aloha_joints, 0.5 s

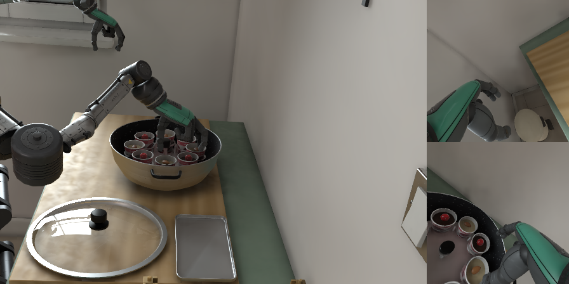R joints 64 57 -50 112 41 -85 58, 563 -258 148, 7 -2 -100, 97 -25 7, 86, tips 15 -2 124, 24 99 126, 6 100 125, -10 40 66, -22 39 60. L joints 81 88 -60 107 81 -68 21, 505 416 214, 0 0 -100, -100 1 0, 62, tips 15 -8 125, 24 -86 126, 7 -85 125, -10 -41 66, -21 -39 59. Torso joints 237. Base. Camera 148 -1441 744, 36 83 -42, 93 -35 9
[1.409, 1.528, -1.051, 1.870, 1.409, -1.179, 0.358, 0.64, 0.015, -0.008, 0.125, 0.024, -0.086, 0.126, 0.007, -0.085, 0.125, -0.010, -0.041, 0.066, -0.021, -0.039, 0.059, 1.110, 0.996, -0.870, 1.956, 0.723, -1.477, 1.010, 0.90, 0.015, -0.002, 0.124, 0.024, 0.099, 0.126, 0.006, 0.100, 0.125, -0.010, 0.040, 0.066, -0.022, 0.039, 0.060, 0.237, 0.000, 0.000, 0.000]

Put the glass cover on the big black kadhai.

[1.408, 1.528, -1.052, 1.870, 1.408, -1.179, 0.357, 0.64, 0.015, -0.009, 0.125, 0.024, -0.086, 0.126, 0.007, -0.084, 0.126, -0.010, -0.041, 0.065, -0.022, -0.039, 0.059, 0.872, 1.619, -0.753, 2.267, 1.083, -1.057, 0.870, 0.50, 0.015, 0.016, 0.124, 0.024, 0.078, 0.126, 0.006, 0.080, 0.125, -0.010, 0.040, 0.066, -0.021, 0.039, 0.060, 0.237, 0.000, 0.000, 0.000]
